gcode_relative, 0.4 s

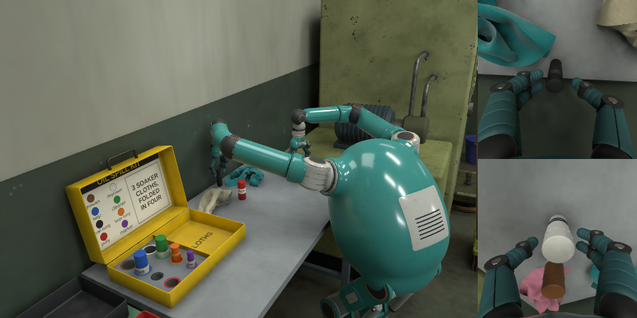R 463 23 944, -1 0 -100, -9 100 0, 60, tips 0 -39 145, 12 38 147, -12 38 147. L 647 365 927, 10 5 -99, -50 87 0, 43, tips 0 31 146, 12 -30 147, -12 -30 147. Base. Camera -888 1015 1643, 83 -42 -37, -47 -88 -6

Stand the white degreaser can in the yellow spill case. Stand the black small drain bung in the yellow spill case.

T1 G91 G1 X-0.1 Y-0.1 Z-5.6 A0.0 B0.0 C0.0 S60.3
T2 G91 G1 X0.2 Y-0.1 Z-4.3 A0.0 B0.0 C0.0 S41.8
T2 M100 (middle) 0.0 1.3 0.0
